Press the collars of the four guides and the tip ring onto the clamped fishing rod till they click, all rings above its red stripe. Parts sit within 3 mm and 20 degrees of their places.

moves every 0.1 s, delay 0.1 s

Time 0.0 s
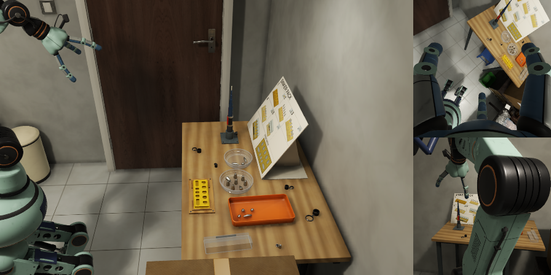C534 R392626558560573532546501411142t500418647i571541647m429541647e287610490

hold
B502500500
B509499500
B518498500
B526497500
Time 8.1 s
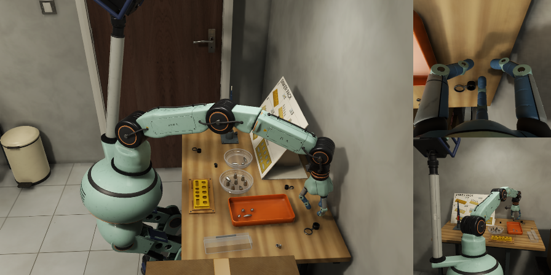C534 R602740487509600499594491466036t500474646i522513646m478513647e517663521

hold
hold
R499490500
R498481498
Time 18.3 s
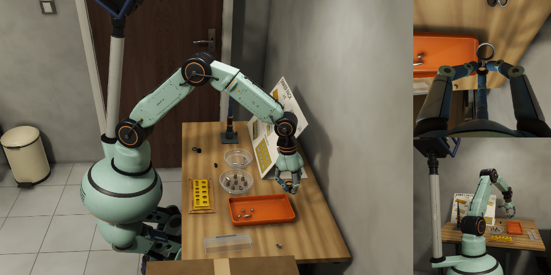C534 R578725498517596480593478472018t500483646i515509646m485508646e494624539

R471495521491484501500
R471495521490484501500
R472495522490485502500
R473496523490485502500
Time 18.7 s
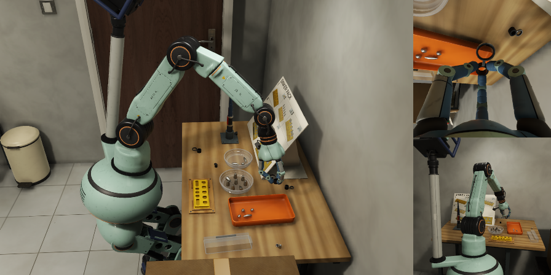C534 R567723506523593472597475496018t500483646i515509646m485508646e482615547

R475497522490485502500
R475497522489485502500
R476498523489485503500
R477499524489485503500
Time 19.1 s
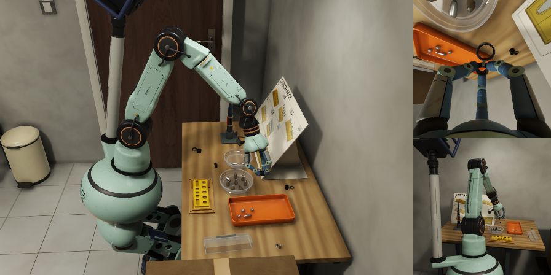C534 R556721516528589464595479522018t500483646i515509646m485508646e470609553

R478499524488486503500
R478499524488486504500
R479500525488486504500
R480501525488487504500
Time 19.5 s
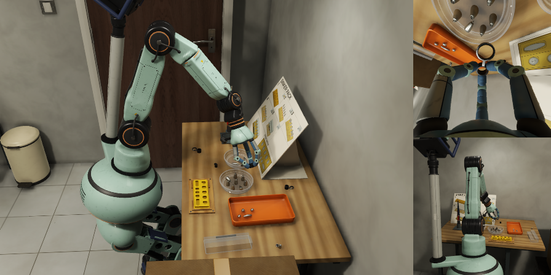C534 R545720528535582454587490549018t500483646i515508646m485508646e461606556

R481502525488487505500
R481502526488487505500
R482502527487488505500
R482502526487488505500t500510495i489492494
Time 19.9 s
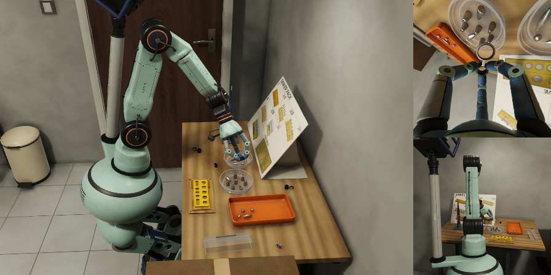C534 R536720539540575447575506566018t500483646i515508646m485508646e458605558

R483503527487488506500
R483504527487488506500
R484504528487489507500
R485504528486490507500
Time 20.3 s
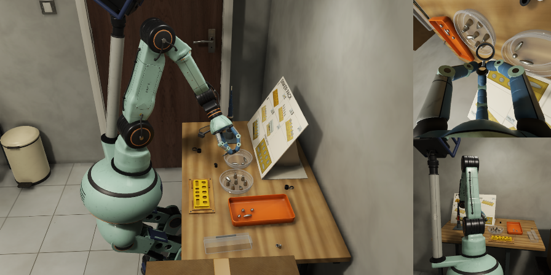C534 R528721551545567441561526575018t500483646i515508646m486509646e460606561

R485505529486490507500
R486505529486490507500
R486505530486490507500
R486505530486491507500
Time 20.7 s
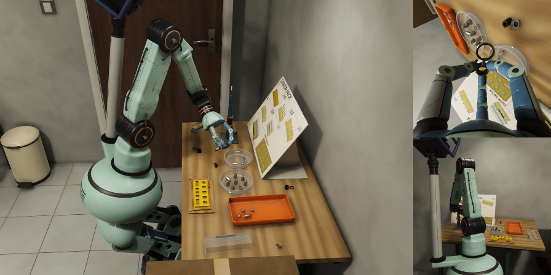C534 R522722563549558435545548576018t500483646i515508646m486509646e465609571

R486506530485491508500
R487507532485491508500
R487506533485492508500i488493494m513493493
R487506532485493508500
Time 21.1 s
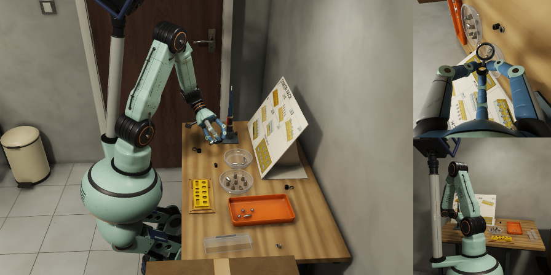C534 R515725577552548430528568568018t500483646i515508646m486509646e468616585

R486507532485493508500
R485507533485493509500
R485507534485494509500
R485508535485494509500
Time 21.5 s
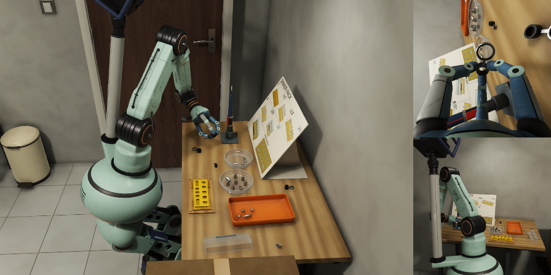C534 R510727590555539426514583554018t500484646i515509646m486509646e468624600

R485510537484494509500
R485511537484495509500
R485514535485496508500
R487517531487496507500
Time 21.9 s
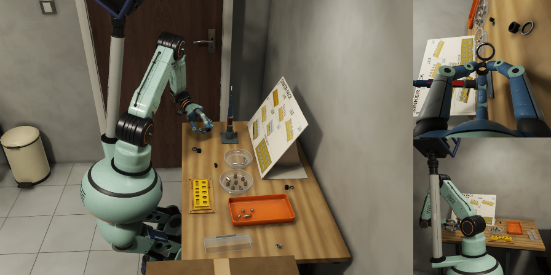C534 R502731607557527422496595531018t500484646i515509646m486509646e465636615

R492519519491497505500
R497517507
R500510501499500501500
hold
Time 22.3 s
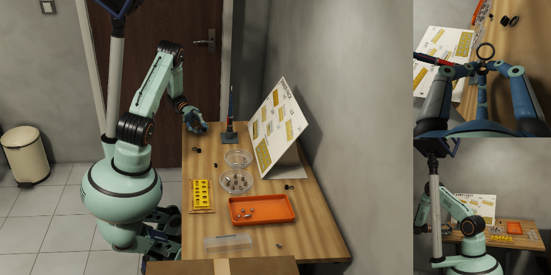C534 R498738616558521421488598517018t500484646i515509646m486509646e462648624

hold
hold
R501501500t500505498i494496497m507496497
Rt500501500i499500500m501500500
R500501500t500498500i502501500m498501500
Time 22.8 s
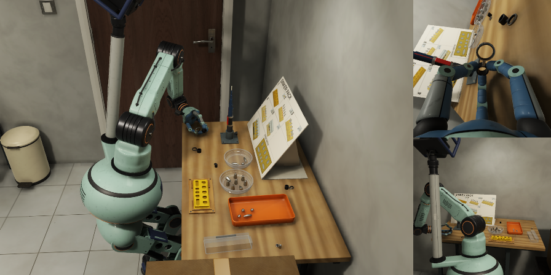C534 R498739616558521421488598517018t500483646i515509646m485509646e463648625

Rt500496500i503502500m497502500
Rt500491500i508504500m492505500
Rt500491500i507504500m492504500
Rt500494500m494503500
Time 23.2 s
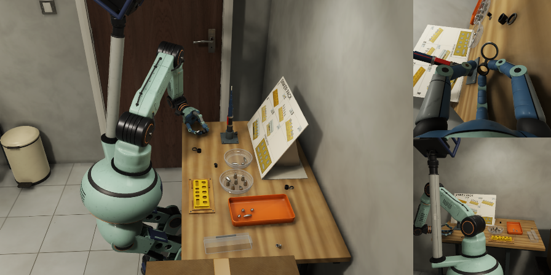C534 R498740616558521421488598517027t500478646i519511647m482511647e463649625

Ri502501500m498501500
hold
hold
R501498500
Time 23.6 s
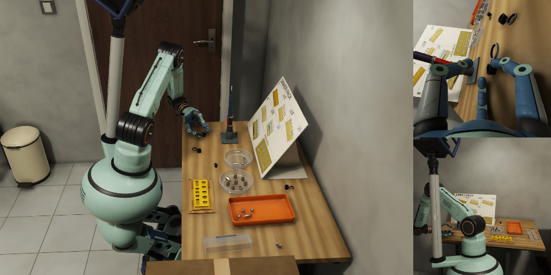C534 R498740616558521421488598517039t500473646i524514647m476514647e463649625

R503496500
R504495500
R504495500
R504495501
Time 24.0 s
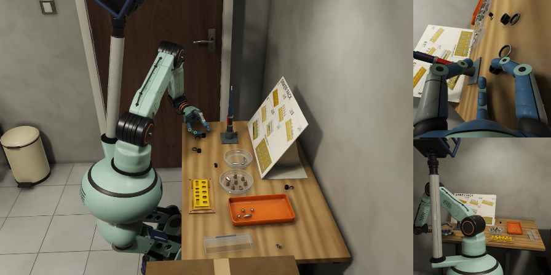C534 R499738616558521421488598517039t500473646i524514647m476514647e463648624

R504495501
R505496501
R506497501
R506497501
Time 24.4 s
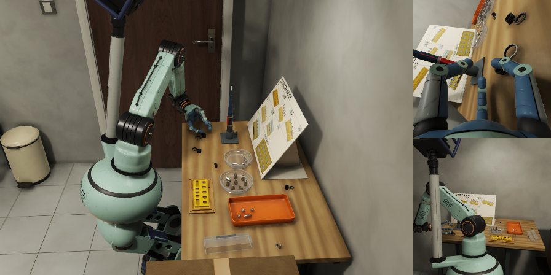C534 R501736616558521421488598517039t500473646i524514647m476514647e464646623

R506497501
R506498501
R505499501
R503499500
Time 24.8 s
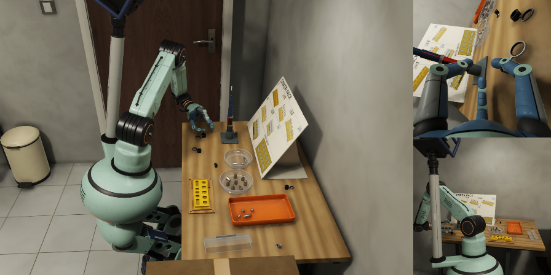C534 R504735617558521421488598517039t500473646i524514647m476514647e465646622

hold
R500500500
hold
R500500500501500500500t500497500i502501500m498501500
R498497501507501499500
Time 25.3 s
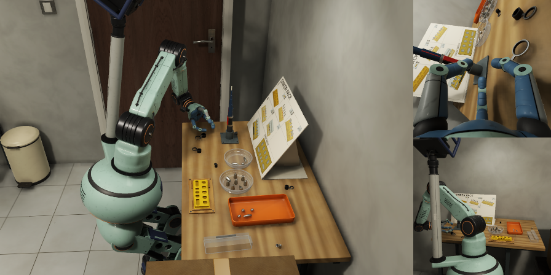C534 R505735617558521421488598517039t500473646i524514647m476514647e465646622

R496494501513502498500
R495492501516503497500
R495492501517504497500
R495493499517505498500
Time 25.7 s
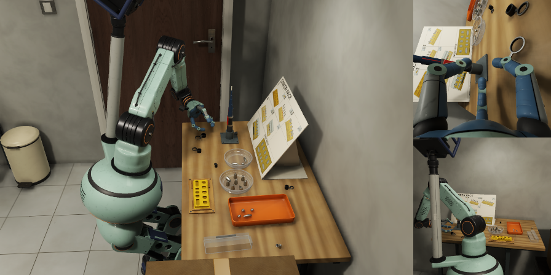C534 R504733617557530423490595530044t500470646i526515647m475515647e464639617

R495494498517506498500
R495495497517506498500
R496495497516506499500
R496496496516507499500
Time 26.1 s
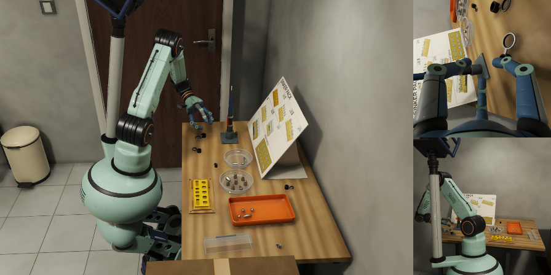C534 R501731617552549430498583556044t500470646i526515647m474515647e463629609

R495497495516508499500
R496497495516508499500
R496498495516509500500
R496499494516509500500
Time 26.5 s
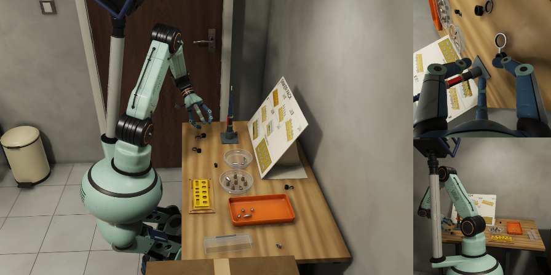C534 R499730615546564438506567574044t500470646i526515647m474515647e462621599

R497499493516509500500
R497499494515510501500
R497499494514510501500
R498500494515510501500
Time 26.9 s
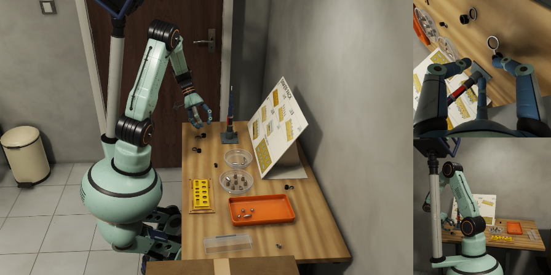C534 R498730613539576448516550585044t500470646i526515647m474515647e461615588

R497500493515511502500
R497500493514511503500
R498501494513511503500
R498502494513512503500
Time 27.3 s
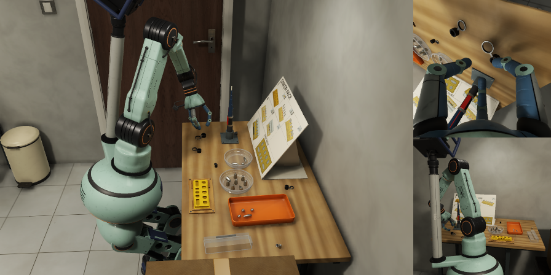C534 R496730610528588462531529591044t500470646i526515647m474515647e460610578

R497502493513512503500
R497502493513512504500
R497503494512512505500
R498504494512512505500
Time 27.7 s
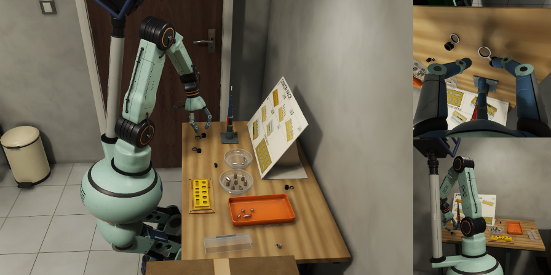C534 R495731608518595476546513588044t500470646i526515647m474515647e458607569

R498505494512512505500
R498506495511512506500
R499508496510513507500
R500512498508510505500
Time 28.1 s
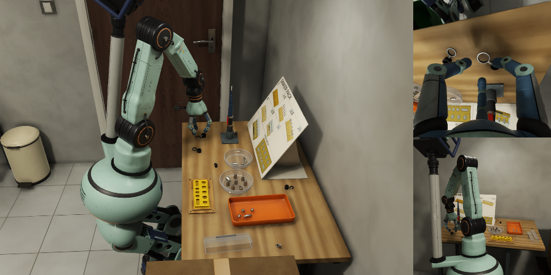C534 R493733606507599491561503579044t500470646i526515647m474515647e456605563

R501517499506507503500
R500519500503504502500
R500518500
R500511500
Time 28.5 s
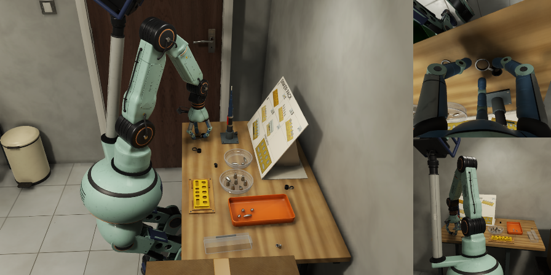C534 R493740605500600500570500571044t500470646i526515647m474515647e460606566

hold
hold
R499500500t500504500i495498500m505497500
R499501500
